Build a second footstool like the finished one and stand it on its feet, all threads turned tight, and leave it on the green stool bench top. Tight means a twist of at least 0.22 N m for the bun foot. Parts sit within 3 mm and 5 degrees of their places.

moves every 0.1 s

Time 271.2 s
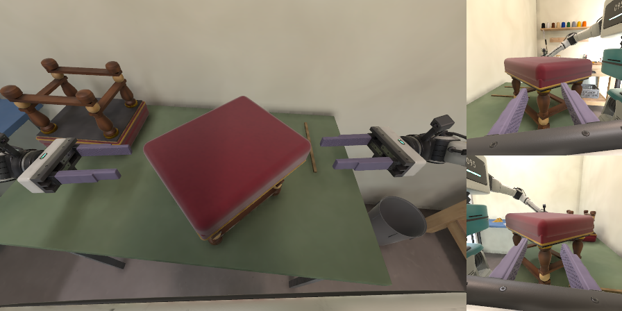C552 R554589318400500495495514599066e627547260 L436590312600500505505486401066e366543249

done
